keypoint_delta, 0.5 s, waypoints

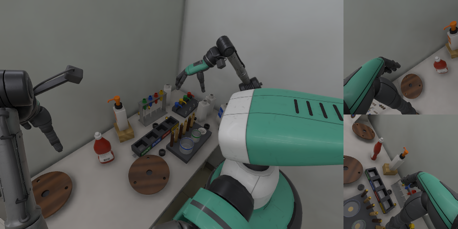R 114 409 608, 1 100 -1, -99 1 13, 96, tips 15 -12 123, 21 106 124, 4 106 125, -13 107 122, -28 104 102. L -288 328 254, 1 100 1, 74 0 -67, 96, tips 15 12 123, 21 -106 124, 4 -106 125, -13 -107 122, -28 -104 102. Base. Camera 800, 5 69 72, 100 -7 0

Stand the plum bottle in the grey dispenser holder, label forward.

R527519517480499490518499508t500511501i500486501m500484500r500484500l501489506 L500500500 B500500500
